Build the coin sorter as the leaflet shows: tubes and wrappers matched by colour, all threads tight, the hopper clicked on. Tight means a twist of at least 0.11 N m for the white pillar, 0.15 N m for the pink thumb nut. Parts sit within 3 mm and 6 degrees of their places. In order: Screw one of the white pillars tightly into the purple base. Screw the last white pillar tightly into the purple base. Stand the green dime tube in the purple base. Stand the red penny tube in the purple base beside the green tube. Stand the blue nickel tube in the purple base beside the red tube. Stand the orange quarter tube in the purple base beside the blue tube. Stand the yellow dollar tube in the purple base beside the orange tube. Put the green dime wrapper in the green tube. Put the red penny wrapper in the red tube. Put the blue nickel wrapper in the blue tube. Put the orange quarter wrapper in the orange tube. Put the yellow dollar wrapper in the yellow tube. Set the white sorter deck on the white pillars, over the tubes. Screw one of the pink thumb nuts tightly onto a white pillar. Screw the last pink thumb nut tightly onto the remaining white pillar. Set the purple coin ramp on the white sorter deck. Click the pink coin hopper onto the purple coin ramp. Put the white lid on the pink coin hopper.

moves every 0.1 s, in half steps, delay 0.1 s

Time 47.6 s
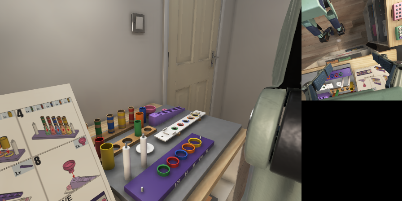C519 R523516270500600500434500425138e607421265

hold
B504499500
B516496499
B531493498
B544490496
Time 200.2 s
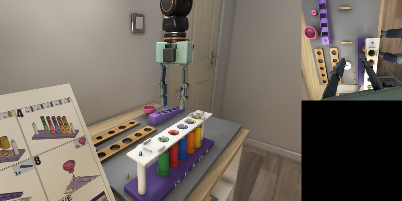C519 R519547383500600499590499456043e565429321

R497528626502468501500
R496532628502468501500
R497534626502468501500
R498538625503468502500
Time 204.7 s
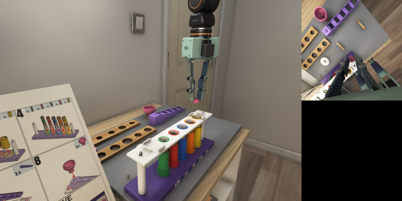C519 R541544384500600500595500532023e582424323

R510516471
R503516490
R498510499
R500504500
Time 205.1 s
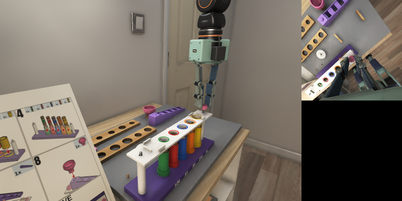C519 R543546376500600500594500535023e585423319

hold
hold
hold
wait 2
R499506502
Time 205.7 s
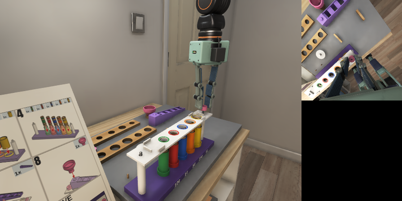C519 R543546376500600500594500535023e584423319

R497510501
R497514501
R500512500
R500512500
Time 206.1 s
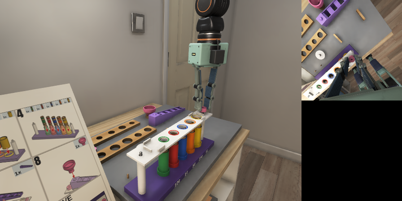C519 R543548376500600500594500535023e583423320

hold
hold
hold
hold
R497504501500528500500
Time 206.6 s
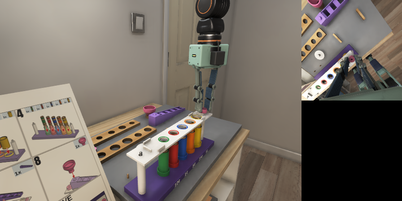C519 R544549376501600500594500535023e583423321

R497504501500560500500
R497504501500588500500
R497504501500604500500
R498504499500614500500
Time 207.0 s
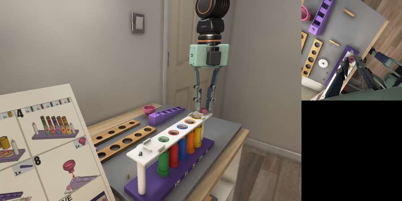C519 R544549376501600499600499497023e582423320

R498504499501618498500
R498502499501614498500
R498502499500616500500e486502489
R497502498500618500500
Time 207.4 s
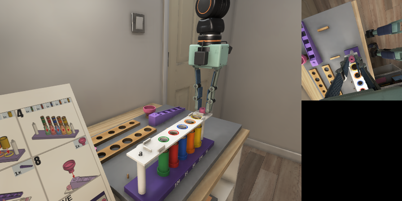C519 R544549376501600500564499423023e581423319

R497502498501614498500
R497502498500616500500
R497502498500616500500
R497502498500616500500
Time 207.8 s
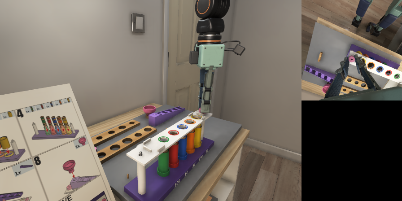C519 R544549376501600500484500401023e578424317

R497502498500616500500
R495502497500616500500
R494502499500616500500
R496502500500614500500e478504489
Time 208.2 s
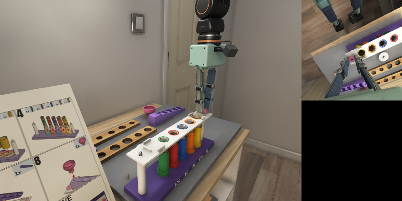C519 R544549376501600500414501448023e576424316

R496502500501614498500
R496502500501616498500
R496504500500616500500
R496504500500616500500
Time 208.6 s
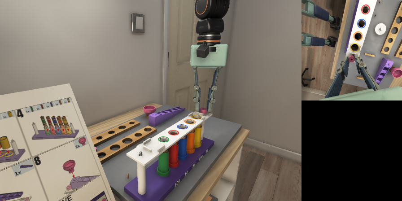C519 R544549376501600499405501531023e572425313

R496504500501616498500
R496504500501616498500e469510482
R496504500500616500500
R496504500500618500500
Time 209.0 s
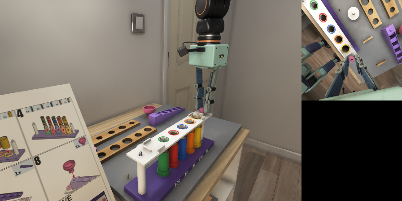C519 R544549376501600499451501587023e568426311

R497504498500616500500
R497504498500616500500
R498504499498616499500e452522476
R497506498498618499500
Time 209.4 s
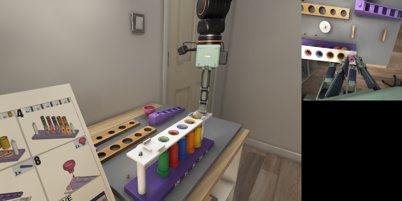C519 R544549376500600500544500590023e561428307

R498506496499612497500
R498506496499592497500e432542469
R498506496498572499510e421556465
R498506496500540500507
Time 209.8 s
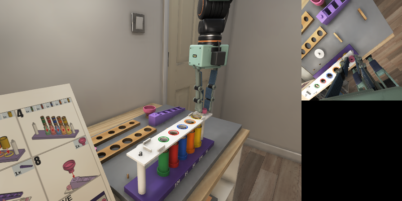C519 R544549377500600500592500538023e549435301

hold
hold
R500502500498496499500
R498502499498472499500
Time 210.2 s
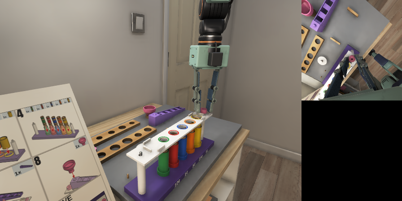C519 R544549376500600500599500514030e544440298

R498502499500442500500
R500502500500412500500
R501500498500394500500
R501500498500386500500
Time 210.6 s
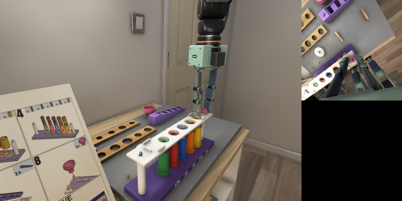C519 R543549376500600499586500551030e548436300

R499498497501384503500
R500498500501384503500
R500498500499382502500
R500498500500384500500
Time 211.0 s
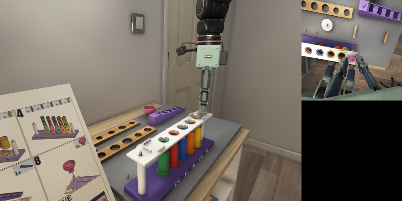C519 R543549376501600499517500599030e559429305

R500496500502386501500
R502498501499386502500
R502498501499384502500
R499500502499386502500e520494514
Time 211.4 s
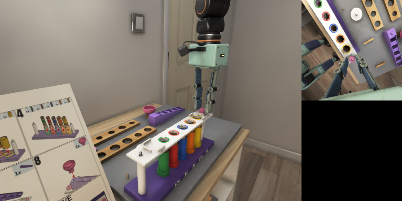C519 R543548376501600500436501577030e568426310

R500500500499386502500
R500500500500384500500
R502500501500382500500
R500500500499386502500
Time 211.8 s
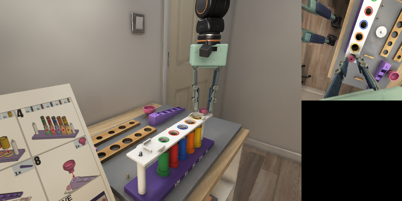C519 R543548376501600500400501501030e572425313

R499500502499384502500
R499500502499382502500
R500500500500384500500
R500498500500384500500
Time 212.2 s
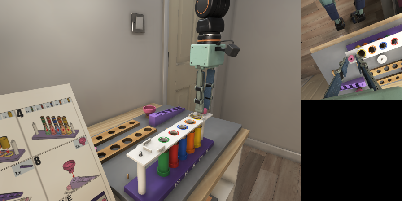C519 R543549376501600499434500425030e576424315

R500498500500384500500
R502500501499386502500
R500502500499384502500
R500500500500384500500
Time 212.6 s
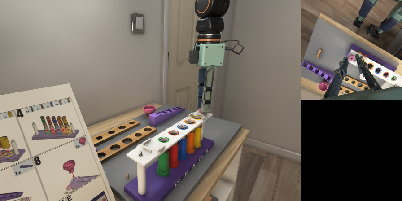C519 R543548376501600500515499401030e579424317

R500500500500384500500
R500500500500384500500
R500500500500388500500
R500500500499406502500
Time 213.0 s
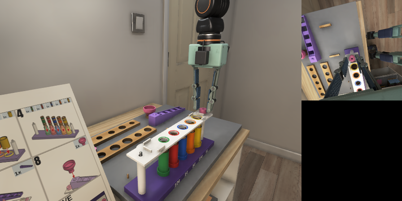C519 R543548376501600500585499447030e581424319

R500500500499430502500e497500501
R500506500500462500500
R498512499
R500510500500498500500
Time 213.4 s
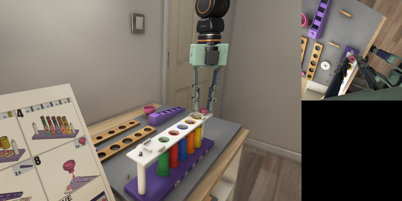C519 R543549376500600500600499497030e581423319

hold
hold
hold
R500498500
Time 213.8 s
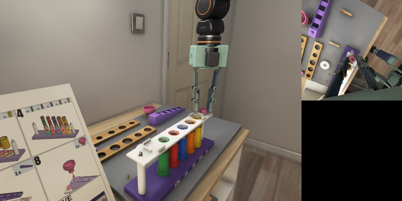C519 R543549376500600500600500499030e581424319

R500492500499502497489
R500492500
R500496500500500500500
hold
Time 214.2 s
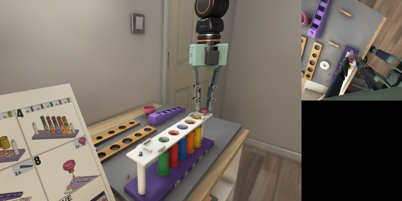C519 R544549376501600499600499498023e581424319

R497498501502504501500
R497498501502528501495
R497498501500556500500
R497498501500582500500
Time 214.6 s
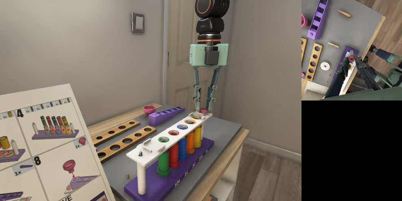C519 R543549376501600500600499490022e581423319

R497498501500600500500
R497498501502612501500
R497498501502612501500
R497498501500614500500
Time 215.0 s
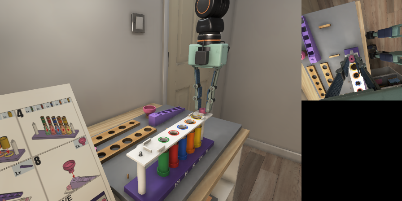C519 R544549376501600499571499429022e579424318

R497498501500612500500
R500500500501612498500
R500500500501608498500
R500500500500612500500
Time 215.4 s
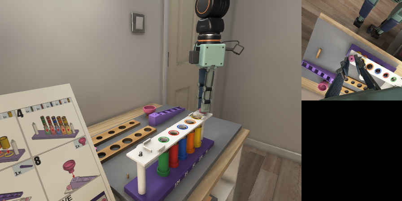C519 R543549376501600499505499400022e578424317

R500500500500610500500e484502488
R500500500501612498500
R499500497501610498500
R499500497500612500500
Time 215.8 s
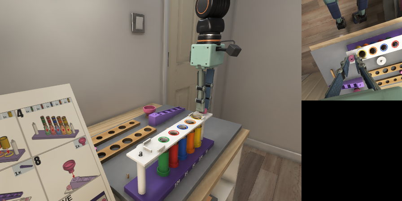C519 R543548376501600500423500436022e574424315

R499500497500610500500
R499500497501610498500
R499500497501610498500e479506485
R498500496500608500500
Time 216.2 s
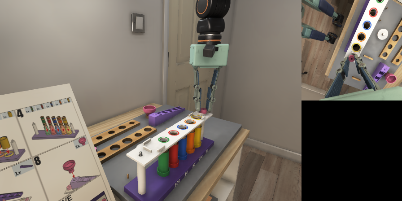C519 R544548377501600500401501514022e572425313

R498502496498610499500
R498502496498612499500
R498502496498610499500e467512481
R496502495500610500500
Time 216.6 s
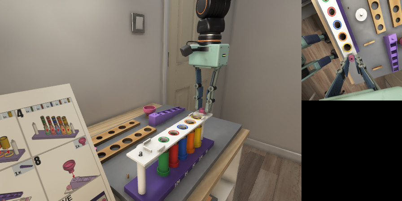C519 R544548377501600500442501581022e567426310

R496502495499606497500
R495502497498590499500
R495502497500568500510
R495502497500536500509
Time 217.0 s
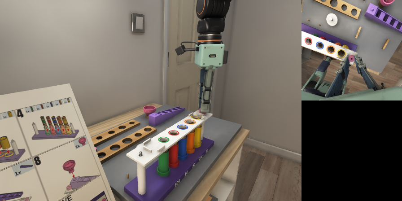C519 R544548376501600500508500600022e560429306

hold
hold
R503500499500494500500
R501500498500472500500
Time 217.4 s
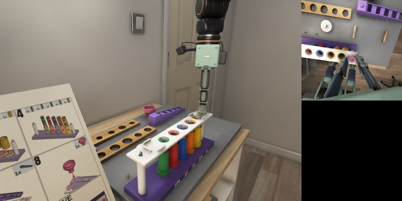C519 R543549376501600500530500595031e558430304

R500500500500444500500
R502500501499418502500
R502500501499398502500
R502500501499390502500
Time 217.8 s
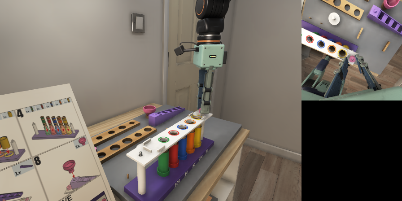C519 R543549376501600500493501600031e562428307

R500498500500390500500
R499498502500388500500
R500500500499388502500
R500500500499388502500
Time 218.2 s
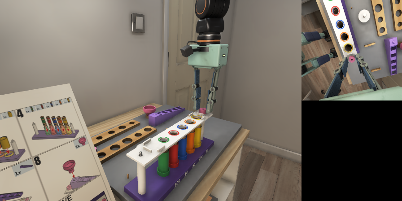C519 R543549376501600500421501562031e569426311

R500500500499388502500
R502500501500388500500
R502500501500390500500
R500498500499390502500
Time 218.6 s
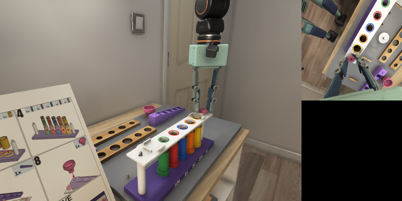C519 R543549376501600500401501483031e573425314

R500500500499388502500
R500500500499390502500
R502500501500388500500e507498504
R502500501500390500500
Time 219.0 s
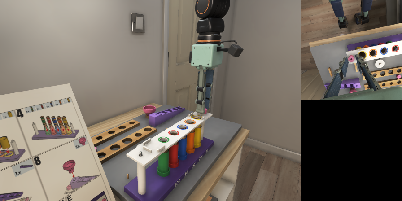C519 R543549376501600499438500422031e577424316

R500500500500390500500
R499500502500408500500
R500500500499432502488
R500500500500464500500
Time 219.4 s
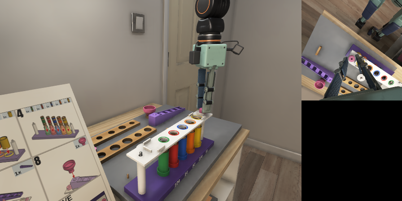C519 R543549376501600500521500402031e578424317

hold
hold
hold
hold
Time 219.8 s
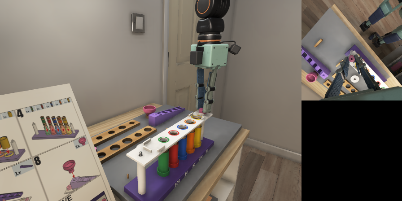C519 R544549376501600500536500407022e579424317

R500500500499500502495
hold
hold
R498500499500528500500
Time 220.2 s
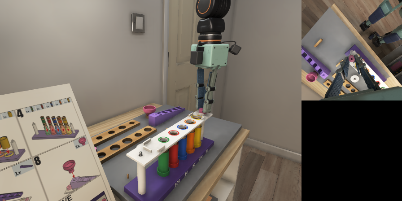C519 R544549376500600500536500407022e579424317

R500500500498558499500
R500500500498582499500
R500500500498600499500
R501500498500610500500
